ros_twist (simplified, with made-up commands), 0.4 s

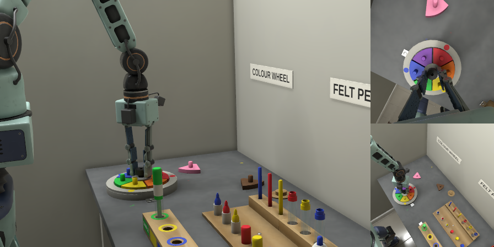R 359 220 857, 0 0 -100, 72 -70 0, 30. Base. Camera 119 -1057 1239, 27 94 -20, 96 -29 -5

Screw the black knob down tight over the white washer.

twist: {linear: {x: 0.000, y: 0.000, z: 0.000}, angular: {x: 0.00, y: 0.00, z: -0.01}}
gripper: {position: 0.047}
cmd_vel: {linear: {x: 0.000, y: 0.000}, angular: {z: 0.000}}
